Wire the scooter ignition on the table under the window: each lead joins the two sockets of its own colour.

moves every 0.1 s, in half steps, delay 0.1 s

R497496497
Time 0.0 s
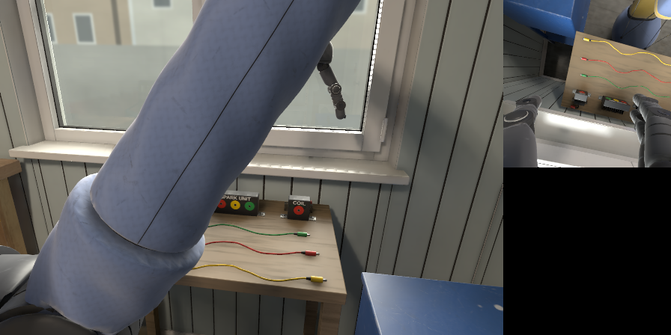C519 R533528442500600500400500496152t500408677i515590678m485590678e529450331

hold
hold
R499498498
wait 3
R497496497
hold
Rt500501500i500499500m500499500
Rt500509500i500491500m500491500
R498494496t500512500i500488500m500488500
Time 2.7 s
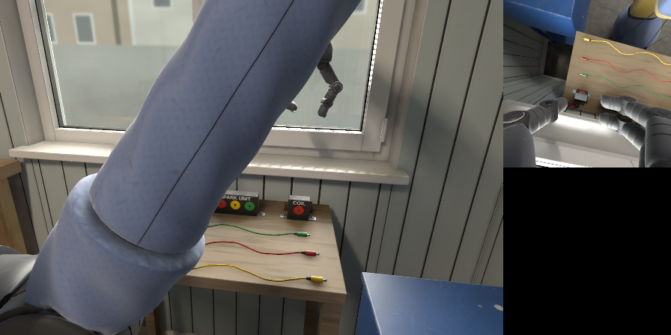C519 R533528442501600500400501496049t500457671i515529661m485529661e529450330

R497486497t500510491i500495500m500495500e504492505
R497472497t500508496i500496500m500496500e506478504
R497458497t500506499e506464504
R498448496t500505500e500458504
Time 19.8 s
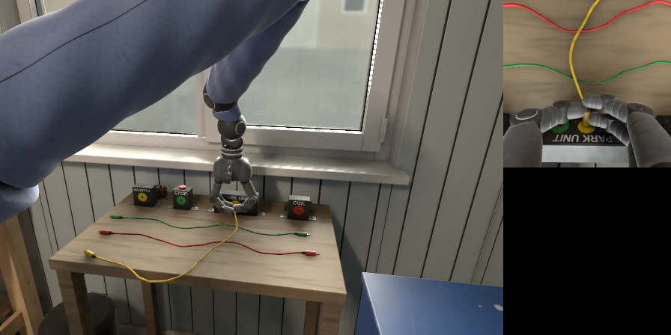C519 R488607459501600506402500519000t500487659i515502660m485512661e515465361

R501494513
R502496514
hold
hold
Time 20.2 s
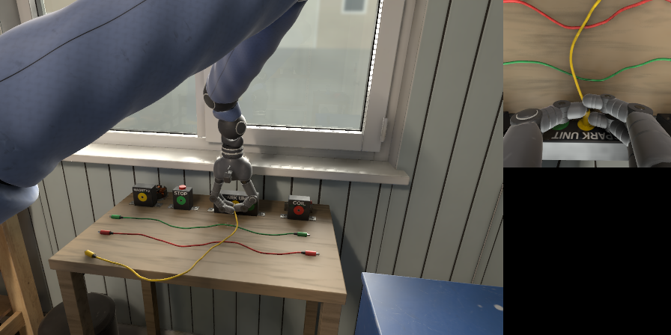C519 R488607460501600506402500519000t500487659i515502660m485512661e514465363

R501494508
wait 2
R502494504t500520486i500485489m500481489
R500496500t500509493i500498495m500492494
R499496498t500495500i500514499m500505498
Rt500489501i500516499m500509499
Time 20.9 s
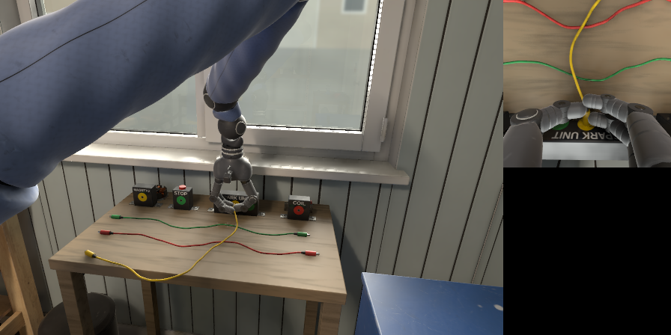C519 R488607460501600506402500519000t500487659i515503660m485512661e514465362

Rt500488502i500518501m500509500
Rt500492500i500510501
Rt500498499m500502500
Rt500501499
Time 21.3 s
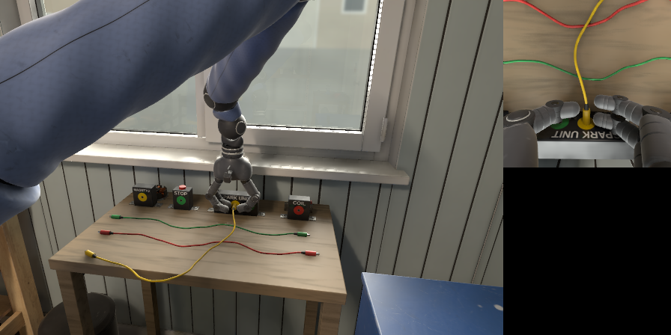C519 R488607461501600506402500519021t500477660i515520660m485521660e514465362

R498494496
R498480494500492500500i500499500
R496464491500484500500
R490448487500474500500
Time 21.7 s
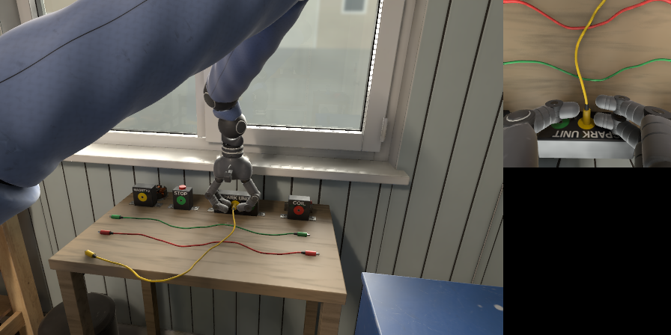C519 R488606460501600506401500517022t500477659i515522660m485522660e514464361

R483438485497468499500
R467440488497466499500
R450452490497464499500
R439468493498462501500
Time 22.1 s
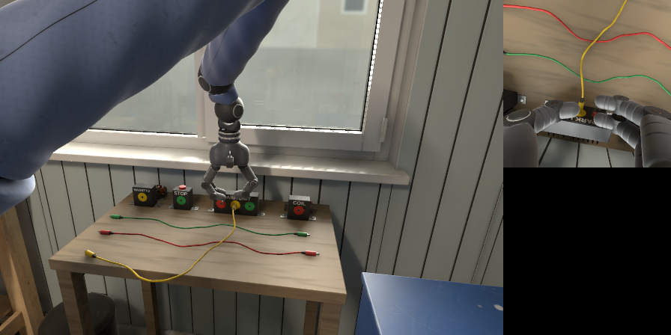C519 R484594458500600505400500495022t500477659i515521660m485522660e511456357

R429482497500464500500e465476521
R428492499500464500500e464480528
R424494499498464501500e480500530
R426496498498464501500e497518529
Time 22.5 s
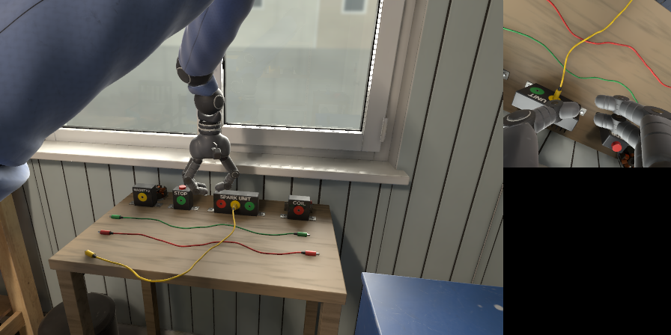C519 R470590457499600504405501467022t500477659i515521660m485522660e503450360

R428498498498464501500e492516532
R426496500500464500500e494518533
R424494499500464500500e490518534
R426496498500462500500e484512535
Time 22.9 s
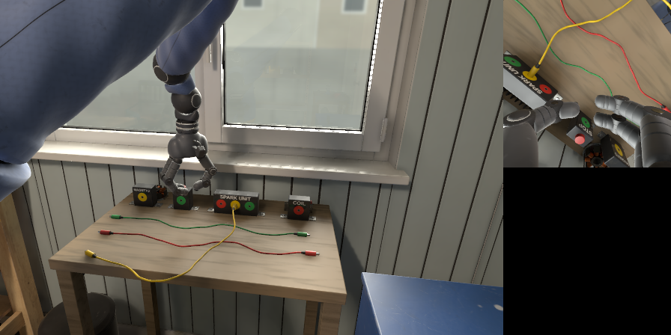C519 R455590457499600503418500443022t500477659i515521660m485522660e501452366

R428496499500464500500e487518536
R426496500500464500500e490524539
R426496500500464500500e489528541
R426496498499462498500e485524543
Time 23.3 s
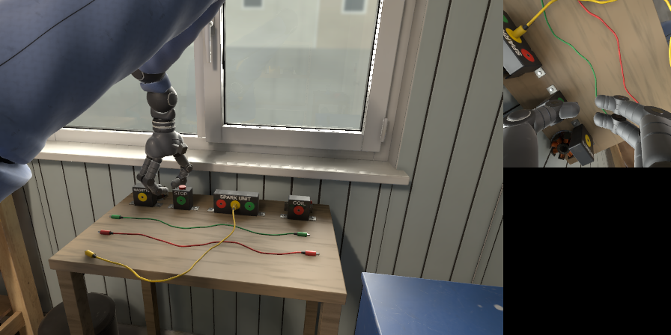C519 R441590457499600502433501425022t500477659i515521660m485522660e497454373

R426498498499464498500e484526544
R426500498500464500500e480526545
R428504499498464501500e482530544
R430514499500464500500e474526548
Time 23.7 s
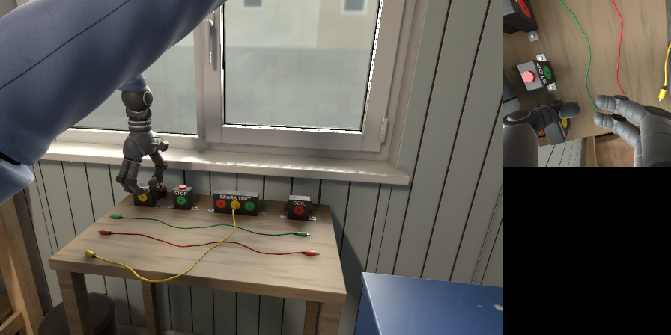C519 R423591457500600501459501409022t500477659i515521660m485522660e493458382

R436528498500466500500e474530548
R447534498500474500500e484542546
R460536497500484500500e490542539
R471534499500492500500
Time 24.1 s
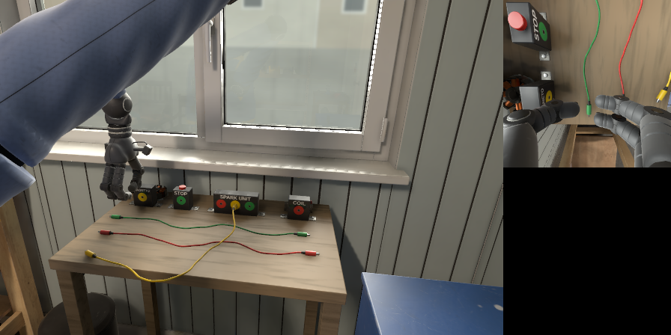C519 R410596457500600500483500402022t500477659i515521660m485522660e487464392

R480526498
R488514496
hold
hold
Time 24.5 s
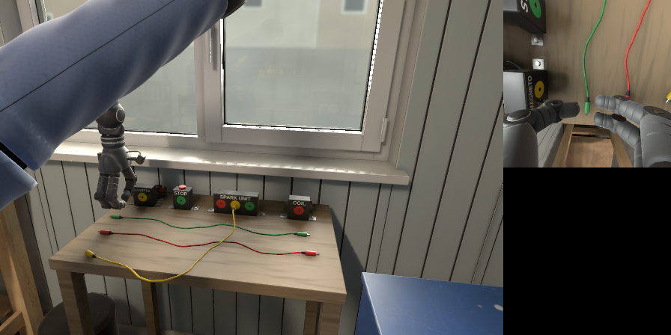C519 R405602457500600500486500401022t500477659i515521660m485522660e484467396

hold
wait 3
R499498498
hold
R499500498
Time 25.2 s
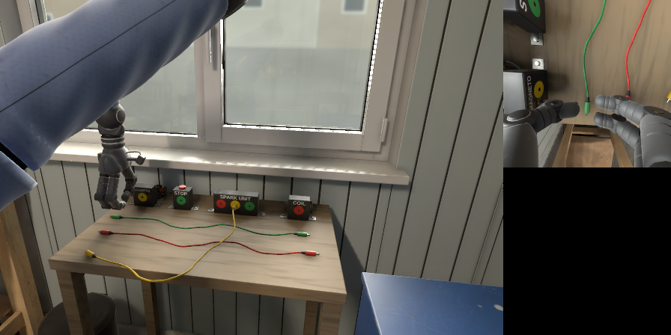C519 R405603457500600500486500401022t500477659i515521660m485522660e484467396

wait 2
R497496499
hold
R497498499
R497510497
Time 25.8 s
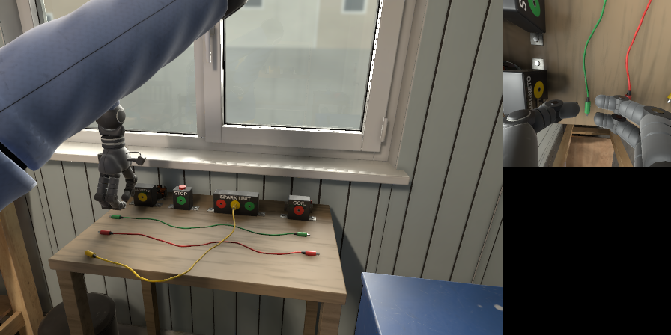C519 R405603457500600500486500401022t500477659i515521660m485522660e484467396

R494524496
R494532496
R495532498
R497528497
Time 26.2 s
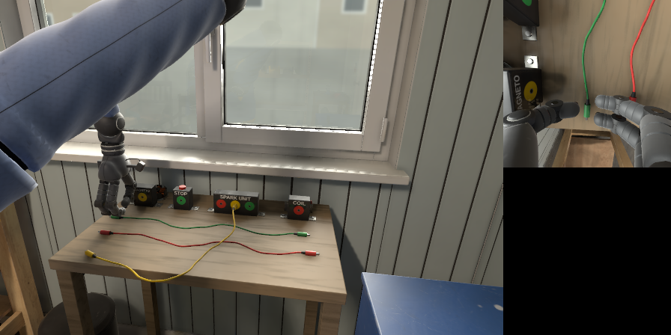C519 R405609457500600500486500401022t500477659i515521660m485522660e483469398

R499524498
R499518498
R498514496
R497508497
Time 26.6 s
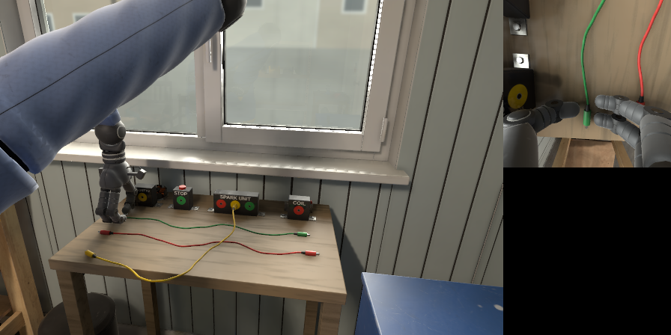C519 R405614457500600500486500401022t500477659i515521660m485522660e482472401

R497500499
hold
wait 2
R499502498
R499504498
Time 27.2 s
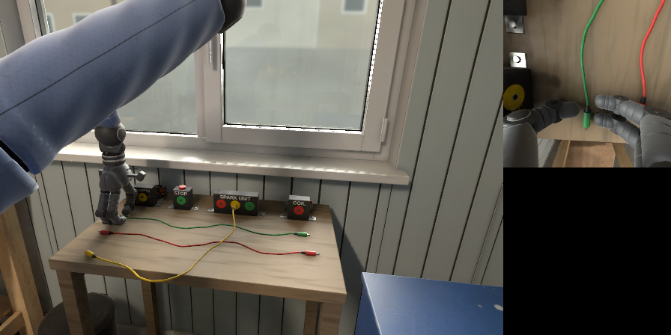C519 R404615457500600500486500401022t500477658i515521660m485522660e482473401

R499504498
hold
R499504498500498500500i500501501m500500501
Re509516505
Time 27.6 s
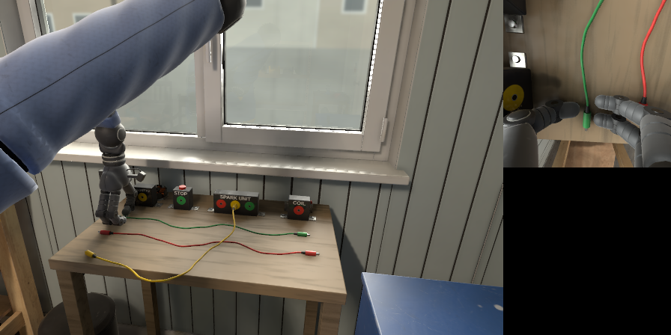C519 R404615457500600500486500401022t500477658i515521659m485522659e482473402

Rt500500501
hold
hold
Rt500504501i500496501m500496501
hold
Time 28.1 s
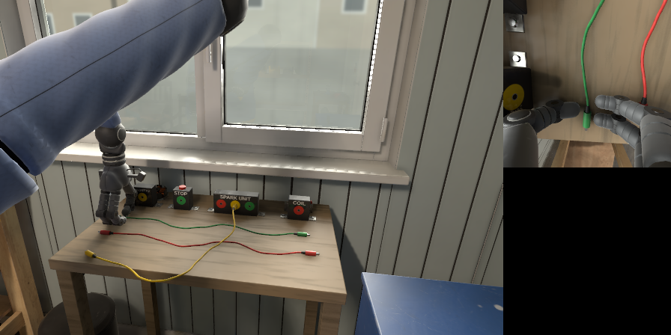C519 R404615457500600500487500401021t500477658i515521659m485521660e483474402

Rt500504500i500496500m500495500
Rt500503500i500495500m500495500
Rt500503500m500495500
Ri500496501m500496501
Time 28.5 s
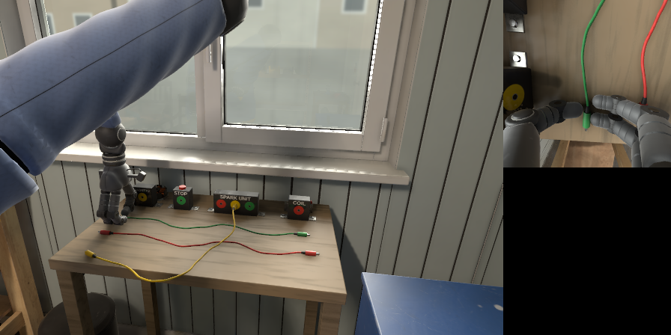C519 R404615457500600500487500401011t500482658i515516659m485516659e483474402

Rt500503501i500496501m500496501
Rt500503501i500496501m500496501
Rt500499500i500496500m500501500
Ri500495500m500501500
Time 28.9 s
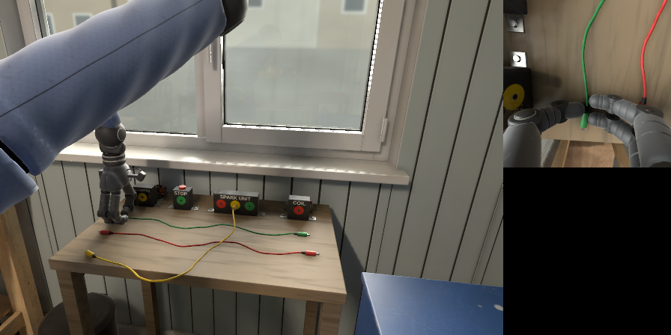C519 R404615457500600500487500401005t500485659i515512660m485512660e483474402

Rt500500499i500501500m500499500
Rt500503499i500499499m500497499
Rt500506498i500498499m500495499
Rt500507497i500496498m500494498
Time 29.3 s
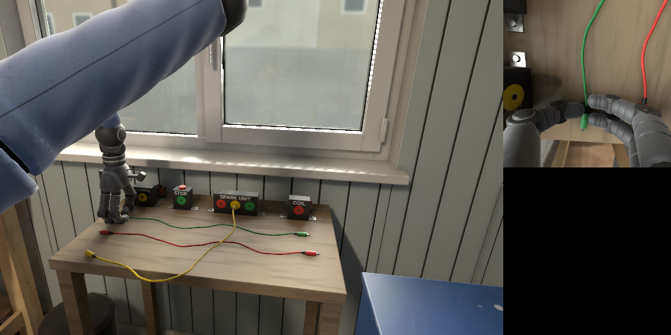C519 R404615457500600500487500401004t500485657i515510659m485512659e483474402

hold
Rm500494498
Rt500506498
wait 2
R499494498t500511494i500492496m500489496
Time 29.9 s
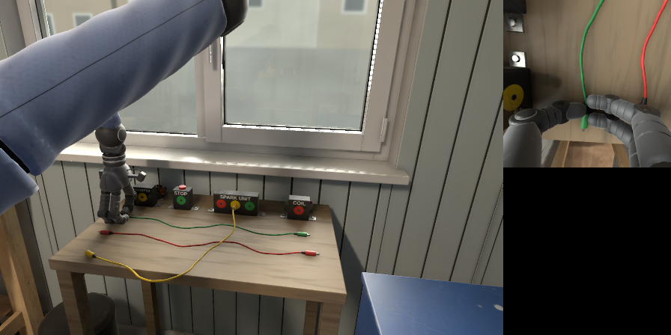C519 R404615457500600500487500401001t500487657i515508658m485512659e483474402

R499486498t500518488i500487492m500483491
R501472497t500519487i500486492m500482490
R502460495502504499500t500516490i500489494m500484492
R502454495500516500500t500513492i500492496m500487494
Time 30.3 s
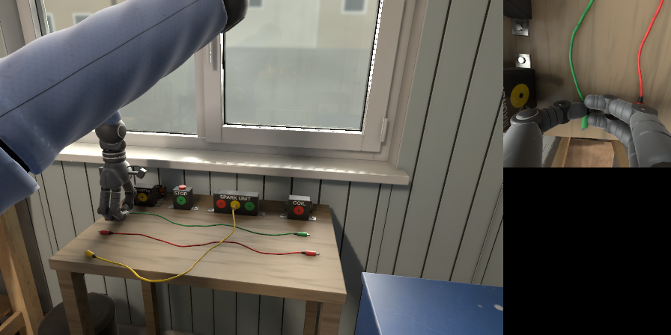C519 R405612457500600500487500401000t500488657i515505657m485512659e483472400

R505452496500528500500t500510495i500495498m500489496
R506452498500534500500
R507452497500536500500t500511494i500494497m500488495
R511452495500536500500t500514491i500491495m500486493
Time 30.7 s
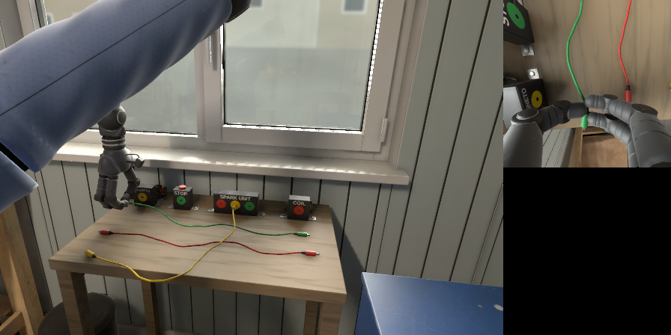C519 R406602457500600501467500406000t500488659i515506659m485512661e486468396

R514452496500538500500t500516489i500489493m500484491
R520456496497538499500t500518487i500488492m500482490e521500483
R524460494497536499500t500520485i500486491m500480488
R530466494500536500500t500522484i500485490m500479487
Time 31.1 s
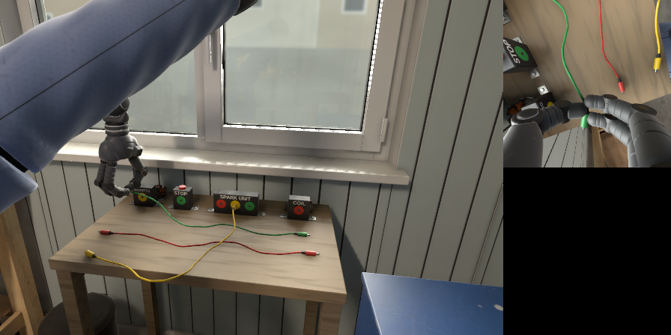C519 R410593456500600500442500419000t500488659i515505658m485511660e490466391

R534470494500536500500t500521485i500486491m500480488
R538478493499536498500t500518488i500489493m500483491
R540484492499536498500t500515490i500491494m500485492
R543488493500536500500t500513492i500492496m500487494
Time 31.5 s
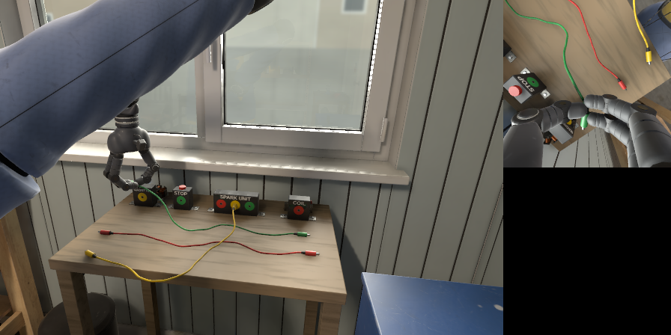C519 R418587455500600500422500438000t500488659i515505659m485511660e496466386

R546494492500536500500t500511493i500494497m500488495e539524479
R546500492500536500500
R544504492499536498500m500488494
R541508494499536498500e521508483
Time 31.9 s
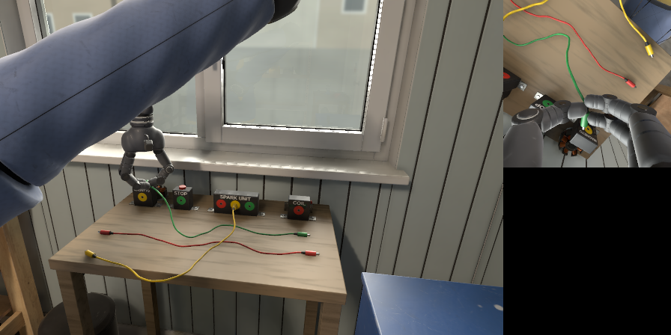C519 R429587454499600500408499461000t500488659i515505659m485511661e504470380

R540512496500536500500t500513492i500493495m500487493e514498481
R540518496500536500500t500512493i500494496m500488494e515506485
R538524497499536498500t500513492i500493495m500487493
R530532500499536498500t500515490i500491494m500485492
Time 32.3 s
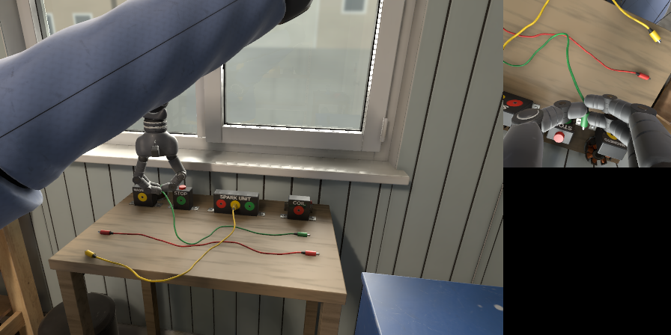C519 R437591454499600500401499487000t500488659i515505659m485511661e508470376

R523536503502534499500t500517488i500489493m500483490
R515538505502526499500t500515490i500491494m500485492
R510540504502518499500t500517488i500489493m500483490
R504536505500508500500m500483491
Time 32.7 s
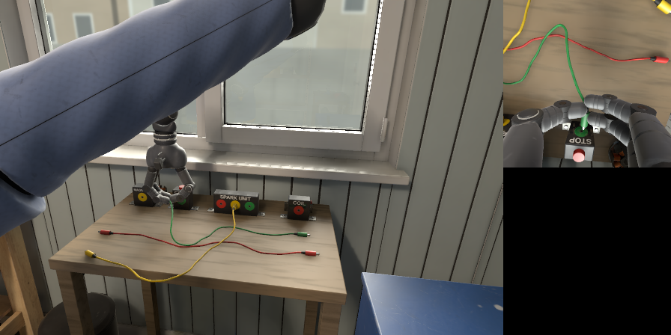C519 R442599455500600500400500510000t500488659i515505659m485511661e511475377

R502530506t500513491i500492495m500486493
R501516502t500511493i500494496m500488494
hold
hold
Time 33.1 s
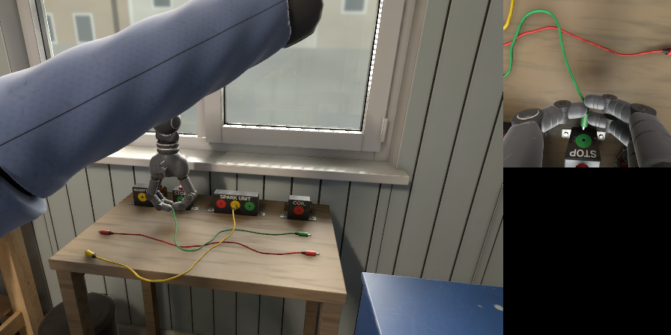C519 R443605456500600500401500512000t500488659i515505659m485511661e511478379

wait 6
R497496499
hold
hold
hold
R499498507504500498500
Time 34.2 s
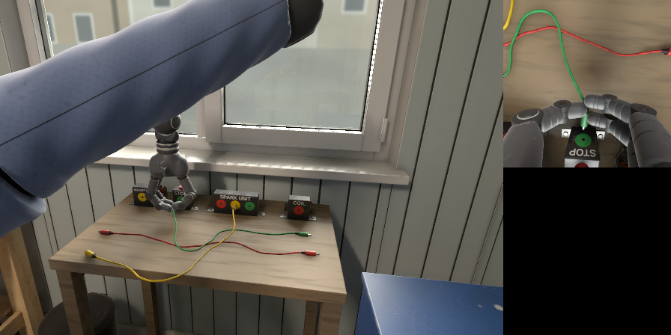C519 R443605456500600500401500512000t500488659i515505659m485511661e511478379

R501498517508500499500
R500498522508498499500
R502498521508498499500
R501500517e501514508
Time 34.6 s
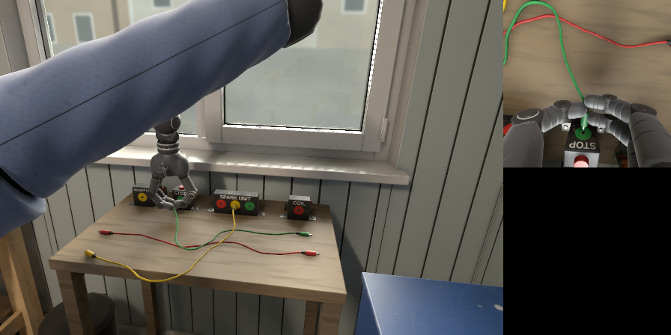C519 R443605460500600505401500511000t500488659i515505659m485511661e510478379

R501502513
R499504509
R498504505
R499502503
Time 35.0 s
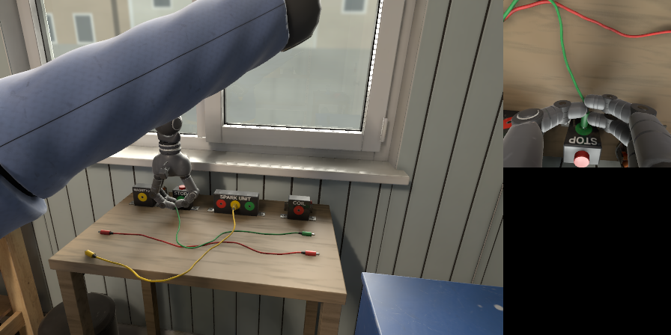C519 R444607463501600506401500511000t500488659i515505659m485511661e510480381

R499502503
R500500504
R500498504
R500496504t500513492i500492495m500487493
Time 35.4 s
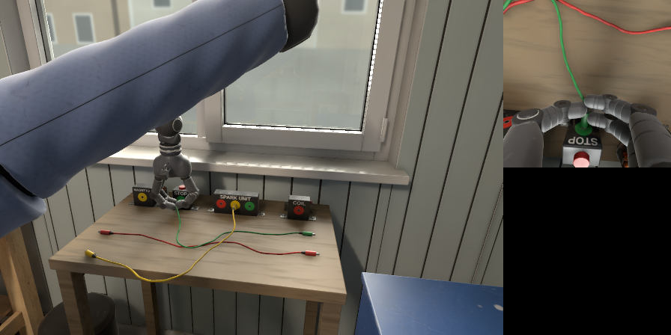C519 R444607464501600506401500511000t500488659i515505659m485511661e510480381

R500496506t500515490i500491494m500485492
R500496511t500517488i500489493m500483491
R500496511t500519486i500487491m500481489
R500496511t500521485i500486491m500480488
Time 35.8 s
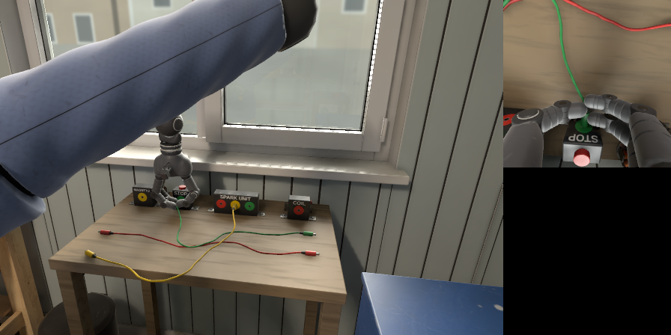C519 R444607465501600506401500511000t500488659i515505659m485511661e509480382

R502496510t500523482i500484489m500478486
Rt500523483
hold
Rm500478487
R499494509
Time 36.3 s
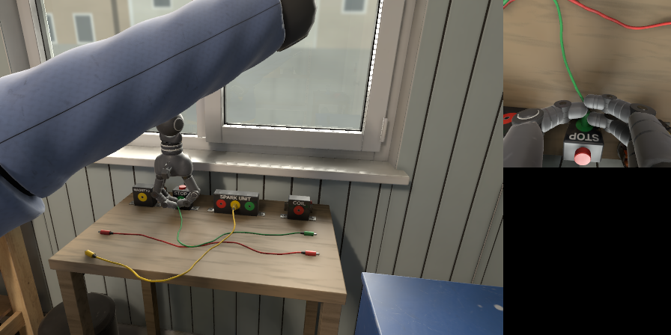C519 R444607466501600506401500511000t500488659i515504659m485511661e509480382

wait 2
R499494503t500520485i500487491m500480488
R499496498t500508492i500499496m500492494
R499496498t500494499i500512500m500505498
Rt500488501i500517501m500510499
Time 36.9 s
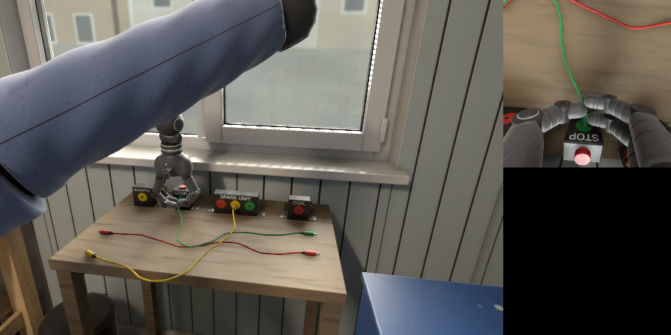C519 R444607466500600506401500511000t500488659i515506658m485512660e509480382

Rt500488502i500517502m500511500
Rt500491501i500509502m500508501
R498496496t500498499m500503500
Ri500499500
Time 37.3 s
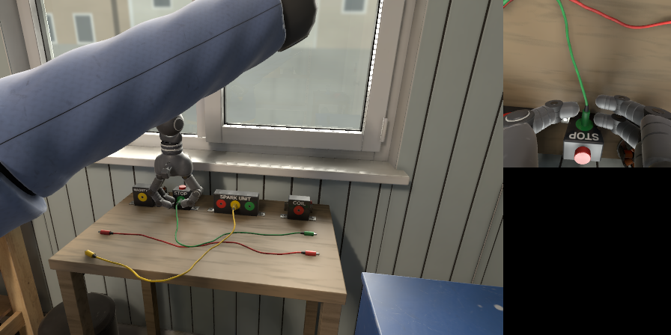C519 R444607466501600506401500511024t500476659i515522660m485522660e509480382

Rm500499500
Rt500501500
R498488494500492500500
R497472493500482500500
R495458487500472500500
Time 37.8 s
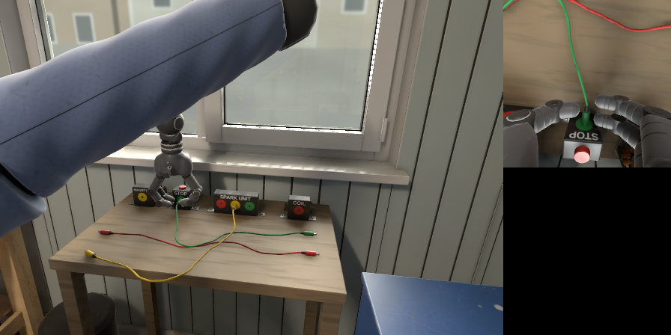C519 R444607466500600506400500508022t500477658i515521660m485522660e509479382

R493450483497464499500
R487452479497462499500
R480456478497462499500
R472462475497462499500e499486492
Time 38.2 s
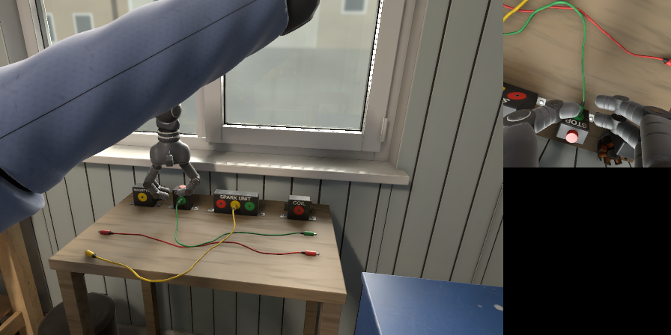C519 R443598462499600505401500484022t500477659i515521660m485522660e509474378

R466470471497462499500
R461480469500462500500
R459488469500462500500
R456494468497462499500
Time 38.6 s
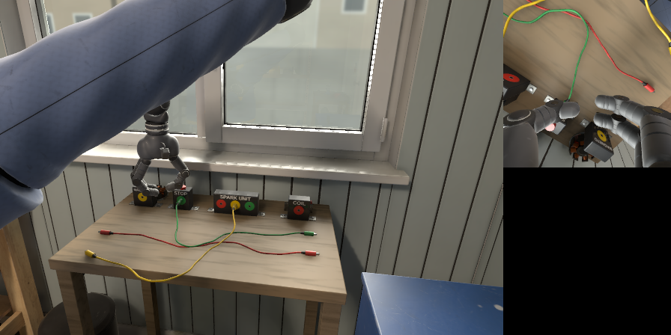C519 R435592456498600504411500454022t500477659i515521660m485522660e508470376

R456496468497462499500
R457498470497462499500
R456498468498462501500
R456496468500462500500
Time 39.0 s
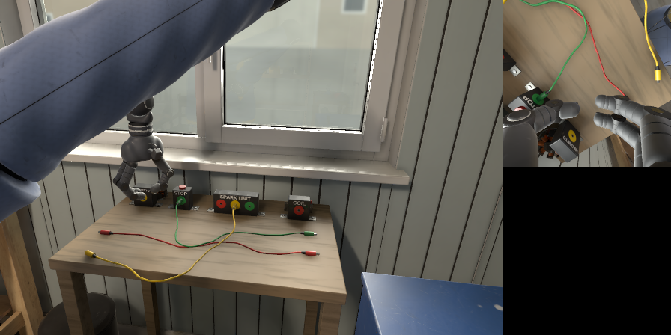C519 R426592449499600502428500430022t500477659i515521660m485522660e504466377

R456498468499462498500e485494511
R457500470499462498500
R457508470497462499500
R460512471498462501500
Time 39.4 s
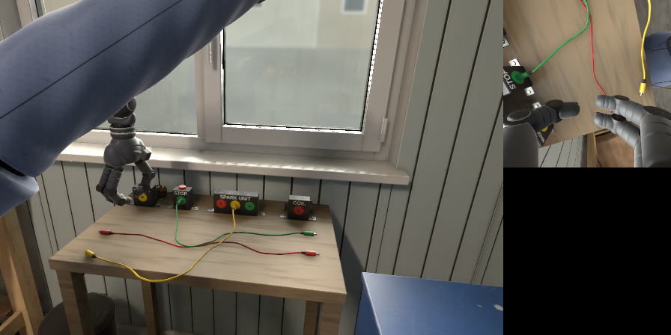C519 R418592443499600501451501413022t500477659i515521660m485522660e499463379

R462520470500462500500
R465526473500464500500
R468532476499464498500
R474532480499472498500
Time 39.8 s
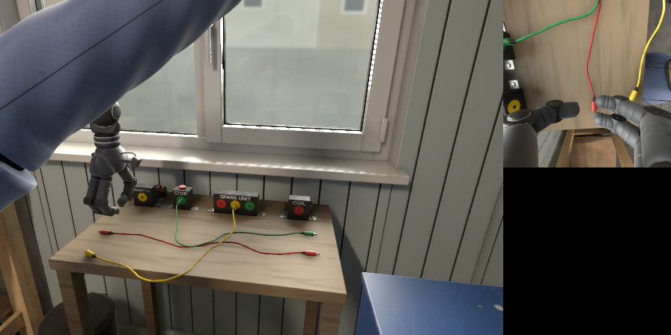C519 R410598437500600500477500403022t500477659i515521660m485522660e494461383

R480530484
R489522489
R495510493501500502500e509516507
Re512516504
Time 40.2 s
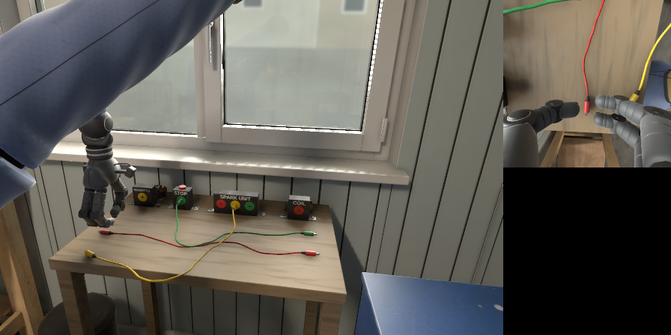C519 R407604435501600500486500401022t500477659i515521660m485522660e490462388

hold
hold
hold
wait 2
R497510499
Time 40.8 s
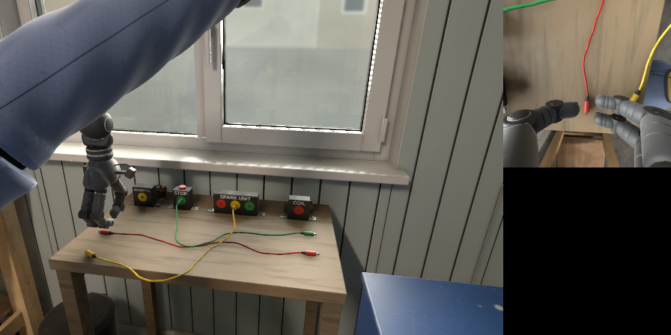C519 R407604435500600500486500401022t500477659i515521660m485522660e491464388

R497524497500502500500
R497534497
R497534497
R497528499
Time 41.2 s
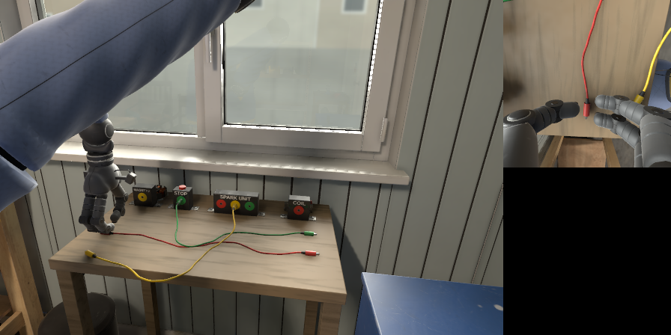C519 R406608435500600500485500401022t500477659i515521660m485522660e490466391

R499524498
R498518496
R499514498
R499506498
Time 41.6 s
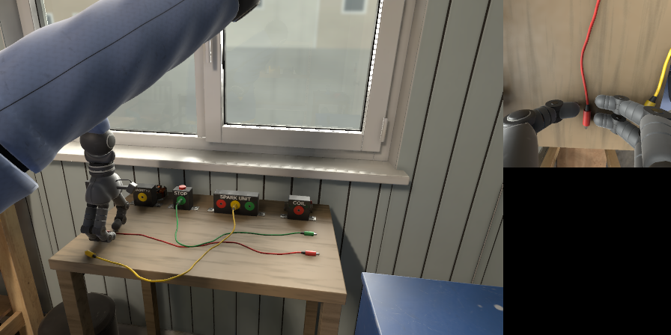C519 R406614435500600500485500401022t500477659i515521660m485522660e489469394

R499504498
hold
Ri500501501m500500501
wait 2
Rt500504501i500496501m500496501
hold
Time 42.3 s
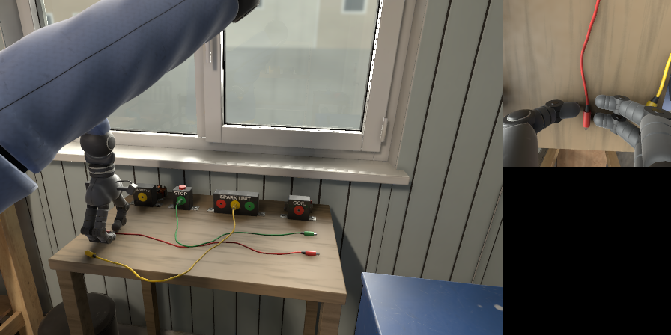C519 R406615435500600500485500401021t500477658i515521659m485521660e489469394

Rt500504500m500495500
Rt500503500i500495500m500495500
Rt500503500m500495500
Ri500496501m500496501
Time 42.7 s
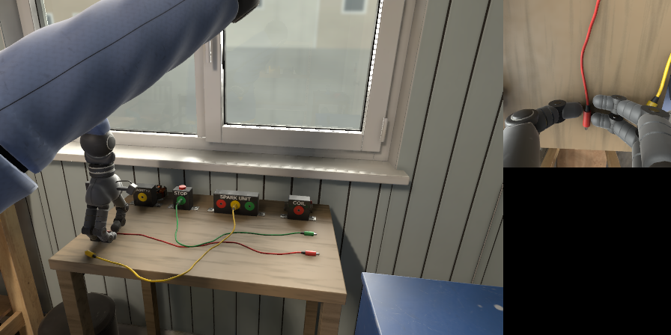C519 R406615435500600500485500401013t500482658i515517659m485516660e489469394

Rt500503501i500496501m500496501
R498504496t500500501i500496501m500501501
Rt500498500i500496500
Ri500495500
